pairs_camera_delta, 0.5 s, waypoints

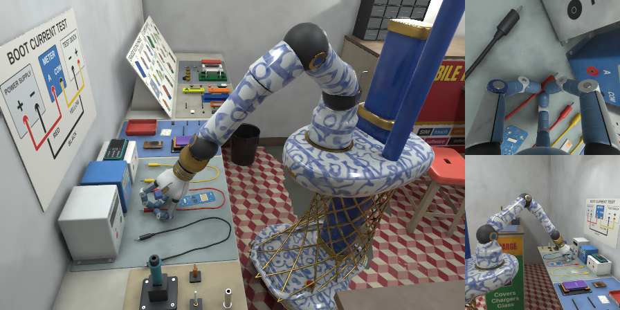R -222 154 848, -60 71 38, -51 -70 50, 7, tips 0 -12 132, 11 6 131, -8 7 133. Base. Camera 622, 5 -82 -56

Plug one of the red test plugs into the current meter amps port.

position x=+2 y=+1 z=-22 rotation rx=+0.0 ry=-0.1 rz=-0.1 grip=-7 thumb thumb_x=+0 thumb_y=+5 thumb_z=-2 index index_x=-6 index_y=-4 index_z=-2 middle middle_x=+5 middle_y=-5 middle_z=-4 | base forward=+0 left=+0 turn_left=+0.0
